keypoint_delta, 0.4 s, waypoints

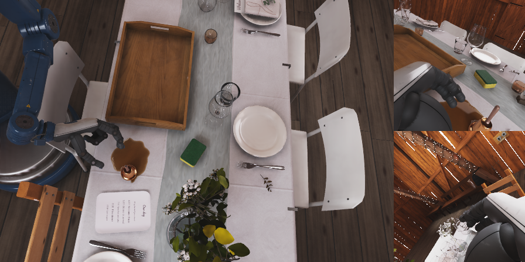R -371 699 -73, 98 17 13, 13 -1 -99, 136, tips 21 -15 175, 30 148 177, 6 149 178, -18 150 173, -40 147 146. L -184 1020 277, 62 61 -50, -63 1 -77, 72, tips 21 -20 177, 34 -112 178, 9 -113 178, -14 -57 94, -30 -55 85. Camera 1101, 12 93 34, 99 -12 0

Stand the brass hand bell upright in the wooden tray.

R500500500500500500500499500 L526522480506500507494501491t500495500i500505500m500505500r500500500l500500499
